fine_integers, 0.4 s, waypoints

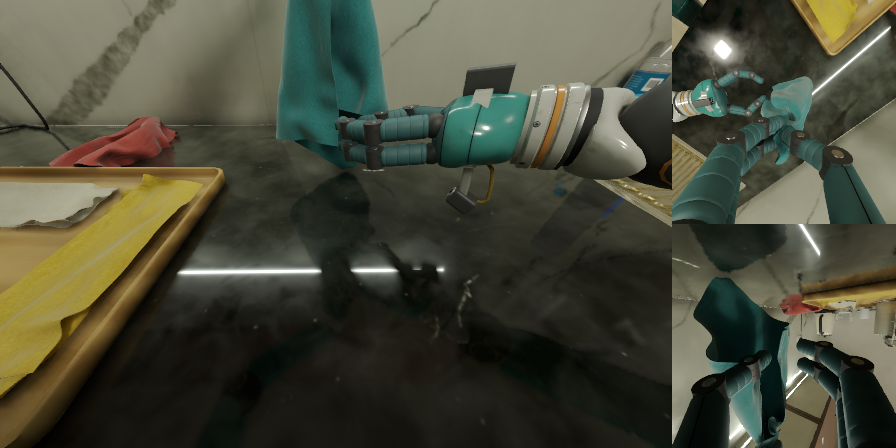R 455 -28 961, 53 83 -18, -85 53 -1, 28, tips 0 -23 145, 12 22 146, -12 22 147. L 511 5 1146, 1 -1 -100, 71 71 0, 0, tips 0 4 145, 12 -6 148, -12 -10 145. Base. Head 0 42. Camera 192 0 1052, 74 0 -67, 0 -100 0
45468,-2774,96102,-8800,15801,7179,2771,0,-2282,14531,1151,2176,14637,-1152,2222,14697,51143,477,114628,12013,28937,-65,0,0,358,14473,1152,-637,14786,-1151,-994,14542,0,0,0,-5,7342

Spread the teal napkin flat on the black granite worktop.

46534,-785,95702,-8802,15798,7180,2776,0,-2267,14499,1151,2188,14632,-1151,2212,14703,51148,482,114604,12005,28939,-66,0,0,-1617,13264,1151,1399,13728,-1152,413,13914,-1,-2,0,-1,7338
